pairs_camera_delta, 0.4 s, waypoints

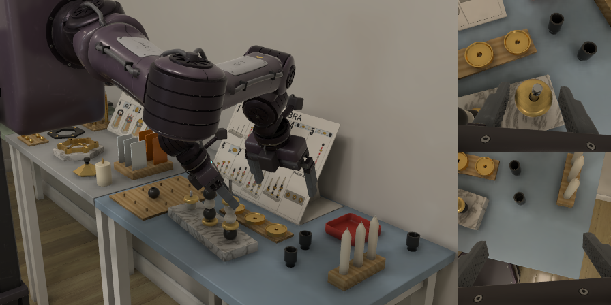R 113 63 1116, 23 72 65, 84 19 -51, 110. L 3 112 1357, 60 69 41, 23 33 -91, 56. Base. Camera 709, 0 -94 -34

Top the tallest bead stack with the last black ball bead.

R: position x=+0 y=+0 z=+0 | L: position x=-20 y=-6 z=-5 rotation rx=+0.0 ry=-0.3 rz=+0.0 | base forward=+0 left=+0 turn_left=+0.0
